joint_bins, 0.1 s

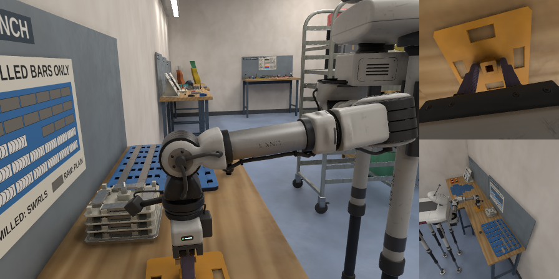R joints -94 100 98 81 79 84 -4, 589 479 17, 0 -1 -100, 32 -95 1, 42. Torso joints 577. Base. Camera 462 926 377, 17 -95 -24, -99 -17 -3

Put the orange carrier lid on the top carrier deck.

128 128 128 128 128 128 128 42 128 128 128 128
